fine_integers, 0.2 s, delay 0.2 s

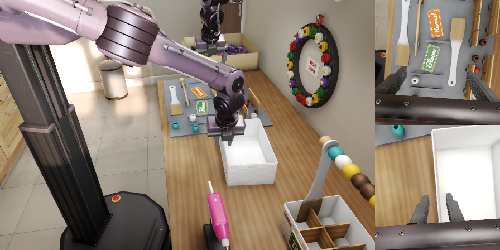R 505 38 86, -8 34 -94, 97 23 0, 30. L 408 349 226, -11 29 -95, 94 34 0, 110. Base. Camera 569 -671 656, -20 79 -57, 98 22 -5
50512,3769,8604,-17603,-22353,-3115,3000,40753,34912,22617,-16480,-23574,-2553,11000,0,0,0

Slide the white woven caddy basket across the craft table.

50557,3790,8636,-17591,-22393,-3120,107,40752,34934,22608,-16473,-23566,-2569,11000,0,-1,0
